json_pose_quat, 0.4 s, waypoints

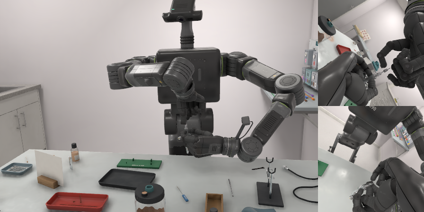R 442 -28 209, -10 3 -99, -94 33 11, 6, tips 17 31 107, 18 62 108, 6 43 74, -10 40 66, -21 39 60. L 437 -39 177, -65 -73 21, -75 67 2, 0, tips 18 -36 106, 19 -55 108, 7 -45 62, -11 -43 55, -23 -42 51. Base. Camera 1378 -71 502, -97 -5 -24, -4 100 -4
{"right": {"position": [0.442, -0.028, 0.209], "rotation": [0.034, 0.577, -0.815, -0.041], "gripper": 0.006, "thumb": [0.017, 0.031, 0.107], "index": [0.018, 0.062, 0.108], "middle": [0.006, 0.043, 0.074], "ring": [-0.010, 0.040, 0.066], "little": [-0.021, 0.039, 0.060]}, "left": {"position": [0.437, -0.039, 0.177], "rotation": [0.714, 0.263, -0.568, 0.313], "gripper": 0.000, "thumb": [0.018, -0.036, 0.106], "index": [0.019, -0.055, 0.108], "middle": [0.007, -0.045, 0.062], "ring": [-0.011, -0.043, 0.055], "little": [-0.023, -0.042, 0.051]}, "base": [0.000, 0.000, 0.000]}

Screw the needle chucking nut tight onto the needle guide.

{"right": {"position": [0.441, -0.029, 0.208], "rotation": [0.036, 0.765, -0.643, -0.032], "thumb": [0.018, 0.031, 0.107], "index": [0.019, 0.063, 0.108], "middle": [0.006, 0.044, 0.074], "ring": [-0.010, 0.040, 0.065]}, "left": {"position": [0.436, -0.038, 0.177], "rotation": [0.714, 0.264, -0.569, 0.312], "thumb": [0.020, -0.055, 0.095], "index": [0.024, -0.035, 0.091], "little": [-0.022, -0.042, 0.050]}}
